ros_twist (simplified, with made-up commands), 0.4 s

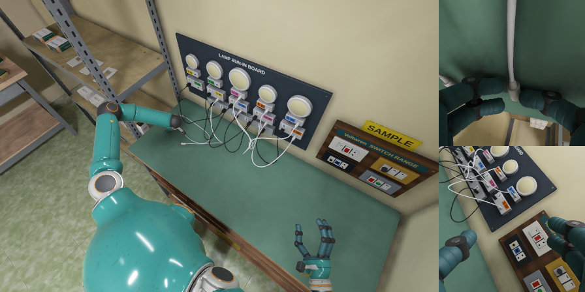R 380 -367 259, 80 60 7, 27 -46 85, 79, tips 0 -48 146, 12 47 147, -12 48 147. L 544 501 7, 27 55 -79, -96 17 -21, 13, tips 0 16 130, 12 -15 131, -12 -14 131. Base. Camera 93 -286 1024, 40 39 -83, 61 -79 -7

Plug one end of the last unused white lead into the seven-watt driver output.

right_twist: {linear: {x: 0.000, y: 0.000, z: 0.000}, angular: {x: 0.00, y: 0.00, z: 0.00}}
right_gripper: {position: 0.080}
right_thumb: {thumb_x: 0.000, thumb_y: 0.000, thumb_z: 0.000}
right_index: {index_x: 0.000, index_y: 0.000, index_z: 0.000}
right_middle: {middle_x: 0.000, middle_y: 0.000, middle_z: 0.000}
left_twist: {linear: {x: 0.001, y: -0.001, z: 0.000}, angular: {x: 0.00, y: 0.00, z: 0.00}}
left_gripper: {position: 0.000}
left_thumb: {thumb_x: 0.000, thumb_y: -0.011, thumb_z: -0.002}
left_index: {index_x: 0.000, index_y: 0.012, index_z: -0.001}
left_middle: {middle_x: 0.000, middle_y: 0.018, middle_z: -0.002}
cmd_vel: {linear: {x: 0.000, y: 0.000}, angular: {z: 0.000}}
